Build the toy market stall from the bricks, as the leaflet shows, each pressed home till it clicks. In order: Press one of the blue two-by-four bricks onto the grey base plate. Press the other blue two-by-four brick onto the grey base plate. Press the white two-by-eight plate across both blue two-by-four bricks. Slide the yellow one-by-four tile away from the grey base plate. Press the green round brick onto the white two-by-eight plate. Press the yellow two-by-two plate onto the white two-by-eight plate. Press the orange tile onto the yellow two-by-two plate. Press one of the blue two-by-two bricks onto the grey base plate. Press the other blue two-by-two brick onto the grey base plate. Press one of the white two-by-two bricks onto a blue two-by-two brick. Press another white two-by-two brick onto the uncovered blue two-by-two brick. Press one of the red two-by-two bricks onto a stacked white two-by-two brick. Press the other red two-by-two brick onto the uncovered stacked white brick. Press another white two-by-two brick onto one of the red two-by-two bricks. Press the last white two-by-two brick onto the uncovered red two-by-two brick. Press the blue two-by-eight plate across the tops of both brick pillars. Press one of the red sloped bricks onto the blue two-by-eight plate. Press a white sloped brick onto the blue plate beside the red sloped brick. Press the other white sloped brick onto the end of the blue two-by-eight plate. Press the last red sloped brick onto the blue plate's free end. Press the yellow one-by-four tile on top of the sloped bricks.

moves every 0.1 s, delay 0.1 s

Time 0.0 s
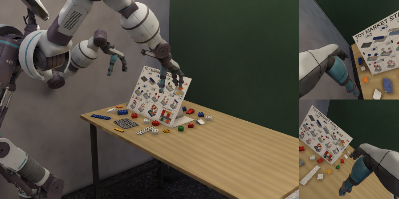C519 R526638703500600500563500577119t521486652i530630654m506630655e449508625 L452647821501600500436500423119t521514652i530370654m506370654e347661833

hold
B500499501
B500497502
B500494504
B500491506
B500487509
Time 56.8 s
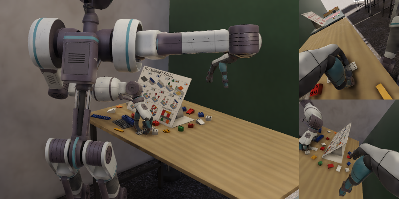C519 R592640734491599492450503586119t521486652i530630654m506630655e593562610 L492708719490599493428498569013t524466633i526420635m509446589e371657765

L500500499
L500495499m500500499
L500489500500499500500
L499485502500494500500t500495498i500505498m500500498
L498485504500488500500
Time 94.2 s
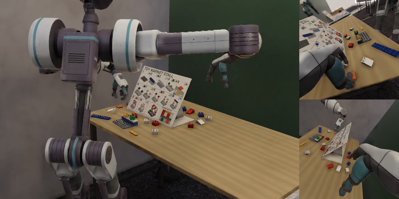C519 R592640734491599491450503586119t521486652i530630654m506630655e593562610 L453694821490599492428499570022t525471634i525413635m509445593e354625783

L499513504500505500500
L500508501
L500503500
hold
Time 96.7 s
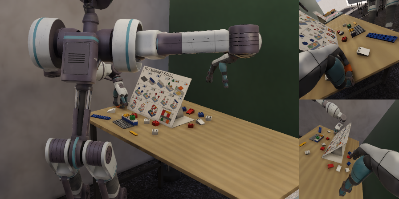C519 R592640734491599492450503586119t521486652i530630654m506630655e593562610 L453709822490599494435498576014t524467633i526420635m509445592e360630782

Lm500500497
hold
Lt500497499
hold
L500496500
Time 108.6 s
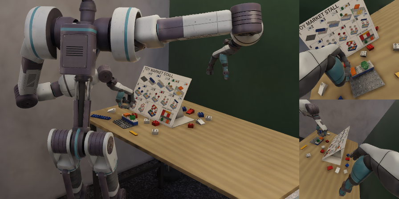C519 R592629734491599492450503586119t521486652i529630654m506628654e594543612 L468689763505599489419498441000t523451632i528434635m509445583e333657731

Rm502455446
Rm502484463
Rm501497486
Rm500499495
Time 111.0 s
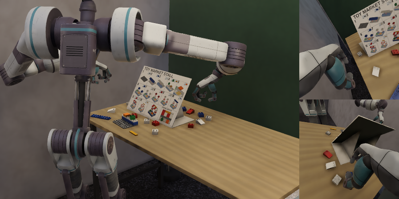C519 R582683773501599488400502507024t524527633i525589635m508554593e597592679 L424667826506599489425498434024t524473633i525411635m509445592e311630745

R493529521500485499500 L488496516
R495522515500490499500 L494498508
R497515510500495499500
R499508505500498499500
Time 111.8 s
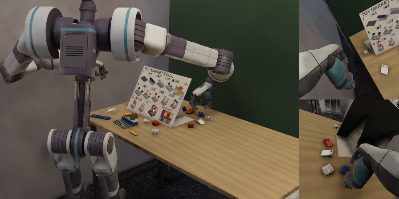C519 R579698783505599488402503483023t524528633i525589635m508554593e588604697 L418665834507599489426498433024t524473633i525411635m509445592e311628747

hold
hold
hold
R499503498
R499507496
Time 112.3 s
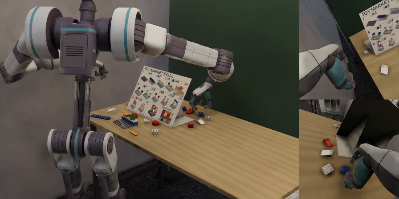C519 R579698784505599488401503483023t524528633i525589635m508554593e588604698 L418665834507599489426497433024t524473633i525411635m509445592e311628747

R498515494e499503499
R498520495e498505501
R499520497500499501500
R500516498
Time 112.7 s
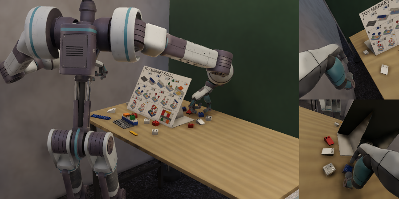C519 R578704782504599488402502483023t524528633i525589635m508554593e587605697 L418665833507599489426498433024t524473633i525411635m509445592e311627747

R500507500
R500502500
hold
hold
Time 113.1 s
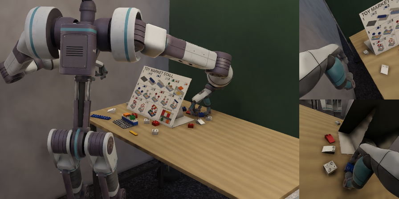C519 R578707781504599488402502482023t524528633i525589635m508554593e586607698 L418665834507599489426497433024t524473633i525411635m509445592e311628747

R500501500
R500503500
R500504500
R500505500
R500500500
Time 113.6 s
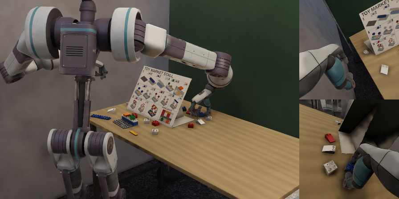C519 R578708781504599488402502482023t524528633i525589635m508554593e586608699 L418665834507599489426497433024t524473633i525411635m509445592e311628747

hold
hold
hold
hold
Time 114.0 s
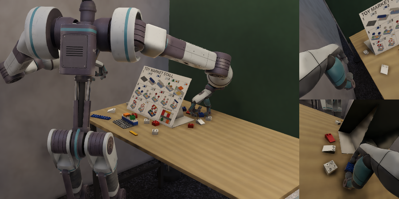C519 R578708781504599488402502482023t524528633i525589635m508554593e586608699 L418665834507599489426497433024t524473633i525411635m509445592e311628747

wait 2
R501497500500500499500
R503494500t500501500i500498500
Rt500505500i501495500
Ri501495500
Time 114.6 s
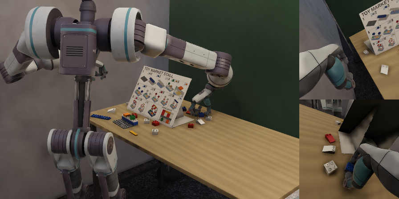C519 R579707781505599488402503482023t524528633i525588635m508554593e586607698 L418665834507599489426498433024t524473633i525411635m509445592e311628747

Ri501495500
Ri500495500
Rt500499500i500499500
Rt500501499i500497498m500500499
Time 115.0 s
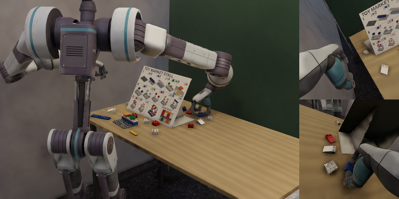C519 R579707781505599488402503482015t524533633i526582636m508554593e586607698 L418665834507599489426497433024t524473633i525411635m509445592e311628747

Rt501507497i501493496m500499496
Rt501511496i502489495
Rm500500496
Rt501511497i502488496m500500496
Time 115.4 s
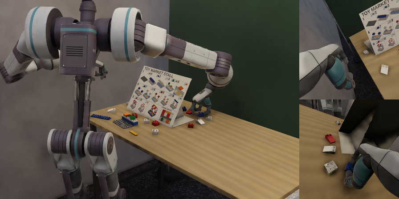C519 R579707781505599488402503482013t524534632i526581634m508554590e586607698 L418665834507599489426498433024t524473633i525411635m509445592e311628747

Rm500500496
Rm500500496
R500499500m500500496
R500494500
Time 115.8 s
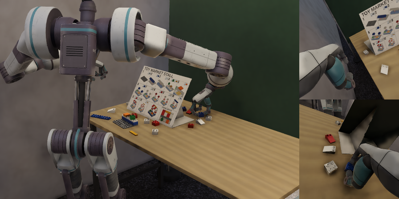C519 R579707781505599488402503482013t524534633i526581635m508554585e586607698 L418665834507599489426498433024t524473633i525411635m509445592e311628747

R500487500500499500500m500500496
R500475500500497500500
R500463500500494500500
R499452500500490500500m500502499
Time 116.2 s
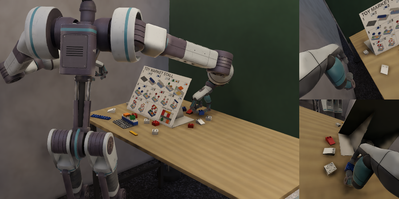C519 R579701781505599489402503480013t524534633i526581635m509554580e588605697 L418665834507599489426497433024t524473633i525411635m509445592e311628747

R499447500500488500500e508477499
R499444500500487500500e508475501
R500444500499486500500
R500444500499486501500
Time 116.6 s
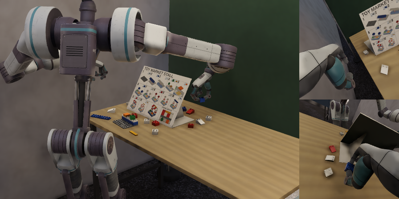C519 R579679782507599491406504465013t524534633i526581635m508556579e592595695 L418665834507599489426498433024t524473633i525411635m509445592e311627747

R499443500499487501500
R498443499499487500500e503480504
R495445498499486500500e502480504
R486447495499486500500e502483502
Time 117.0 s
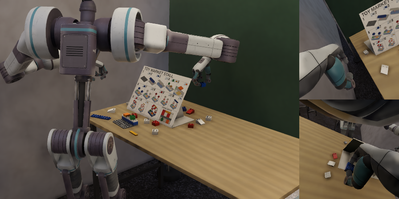C519 R579659781508599492414503449014t524534633i526581635m508556579e594587695 L418665834507599489426497433024t524473633i525411635m509445592e311628747

R475453491499487500500e503481500
R463466486499487500500e504482499
R454477481498486500500e503488498
R449490479498486500500e501496499
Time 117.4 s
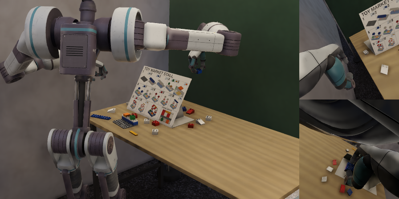C519 R569636778511599495427504431014t524534633i526581635m508556579e595579694 L418665834507599489426498433024t524473633i525411635m509445592e311628747

R447494480499487501500
R446498479499487501500
R446499478499487501500
R446499479499487501500e495497513
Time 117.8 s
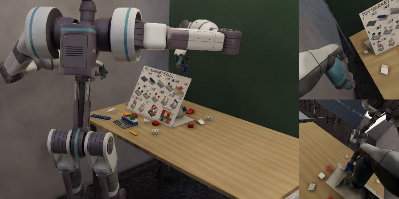C519 R547633769513599496442504418014t524534633i526581635m508556579e595578695 L418665834507599489426497433024t524473633i525411635m509445592e311628747

R446498479499487501500e494491517
R446498479499486501500e492495521
R446499479499486501500e489501525
R445499479499487501500e487494529
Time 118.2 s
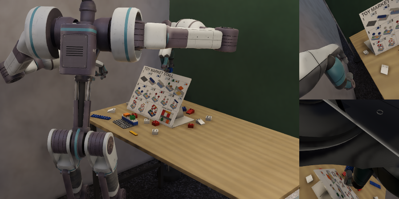C519 R525632760514599499460504409014t524534633i526581635m508556579e593577701 L418665834506599489426497433024t524473633i525411635m509445592e311628747

R446497479499487501500e485492531
R446498478499487501500e481498534
R446499478499487501500e477504537
R446498479499487501500e473497541
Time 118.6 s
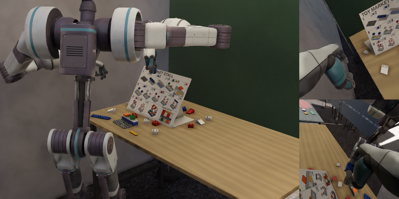C519 R503631751514599501478504402014t524534633i526581635m508556579e586575714 L418665834506599489426497433024t524473633i525411635m509445592e311628747

R446499479499487501500e469489544
R447503479499486501500e465495544
R449511479499486501500e461507543
R456526482499487501500e462519537
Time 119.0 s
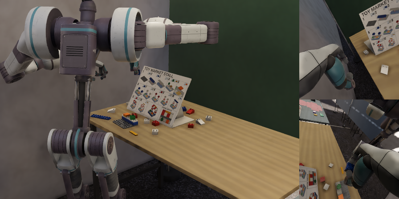C519 R481630742513599503498504400014t524534633i526581635m508556579e573573732 L418665834506599489426497433024t524473633i525411635m509445592e311628747

R467540487499487501500e466526528
R481549493500487501500e475530517
R492554496500487501500e483531508
R498556497500487501500e486520507
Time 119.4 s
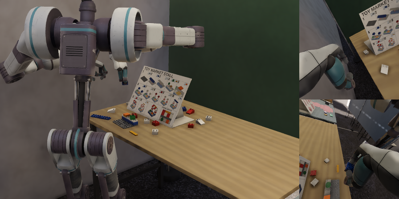C519 R466645737512599505518503402014t524534633i526581635m508556579e559583745 L418665834507599489426498433024t524473633i525411635m509445592e311628747

R500555499500487501500e485509509
R500555500501487501500i502487494e485513507
R500556500500486501500e485524504
R500556499500486500500e485528502
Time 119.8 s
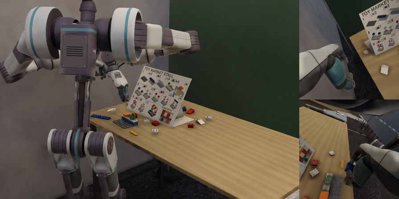C519 R466670736511599507536503407014t524534633i526581635m508556579e552590748 L418665834506599489426497433024t524473633i525411635m509445592e311628747

R501554500501487500500e484526501
R500549499501489500500e486522501
R500542499501492500500
R500529499501495501500
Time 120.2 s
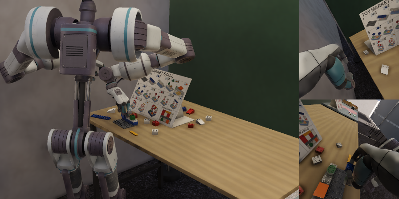C519 R466693736509599508553502415014t524534633i526581635m508556579e546601749 L418665834506599489426497433024t524473633i525411635m509445592e311628747

R500517500501497501500
R500508500
R500503500500500500500
hold
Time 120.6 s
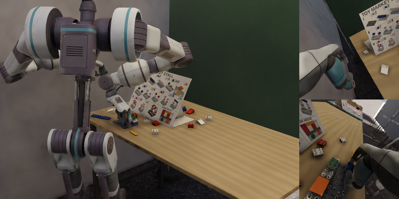C519 R466701736508599510558503418014t524534633i526581635m508556579e544606749 L418665834507599489426498433024t524473633i525411635m509445592e311628747

hold
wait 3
R499502501499499499500
R498504501498499498500
R498504501
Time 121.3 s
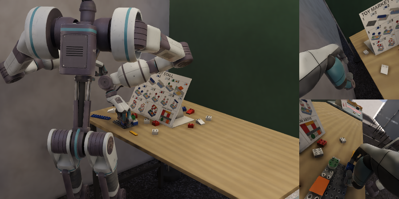C519 R466702736509599509558502418014t524534633i526581635m508556579e543606749 L418665834507599489426498433024t524473633i525411635m509445592e311628747

R499504501
R500504501
R501505500
R501505500
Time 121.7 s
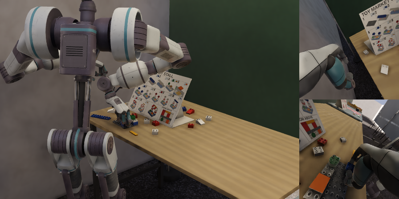C519 R465704736510599508558501419014t524534633i526581635m508556579e541607750 L418665834507599489426498433024t524473633i525411635m509445592e311628747

R500506500
R500508500
R500509500
R500507500
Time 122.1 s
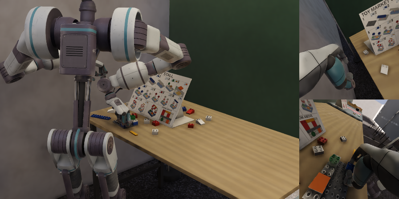C519 R465705736510599508558501419014t525534632i526581635m508556579e541608749 L418665833507599489426498433024t524473633i525411635m509445592e311628747

hold
hold
R500502500t500505499i501493498
R500499500t499500500i500499500
R500498500t500499500i500501500
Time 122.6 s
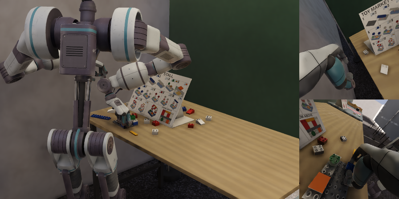C519 R465706736510599508558501419014t525534633i526581635m508556579e541609749 L418665833507599489426497433024t524473633i525411635m509445592e311628747

hold
Rt500499499i500501499
R500498500i500499500
R500493500t500496501i499503500
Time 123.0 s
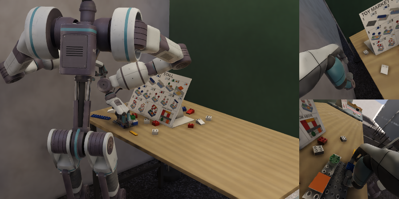C519 R465705736510599508558501419016t525533632i526583634m508556579e541608749 L418665834507599489426498433024t524473633i525411635m509445592e311628747

R500487500500501500500t500494502i499506500m500499505
R500476500500504500500t500495501m500498509
R500464500500508500500t500498500m500498509e511482501
R500453500500511500500m500500507e515476500
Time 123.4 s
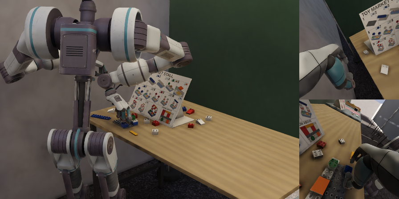C519 R465697736510599508555501416024t524527634i525589635m508554586e543606749 L418665834507599489426498433024t524473633i525411635m509445592e311628747

R500448501500513500500t500501500m500501505e517474498
R500445501500515500500e518474497
R502444502499515500500m500500502e519473495
R508446507499515500500e523472492
